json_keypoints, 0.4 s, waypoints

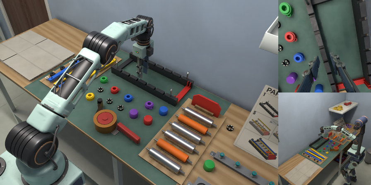R 700 98 111, 0 -1 -100, 100 -1 0, 36. Base. Camera -99 -469 924, 57 42 -70, 61 -79 2
{"arm": {"points": [699.0, 100.0, 231.2, 671.7, 98.5, 111.1, 727.3, 98.2, 111.3]}, "base": [0.0, 0.0, 0.000]}

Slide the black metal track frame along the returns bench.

{"arm": {"points": [695.0, 94.8, 176.2, 667.2, 94.4, 56.2, 722.8, 94.7, 56.2]}, "base": [0.0, -0.1, 0.000]}
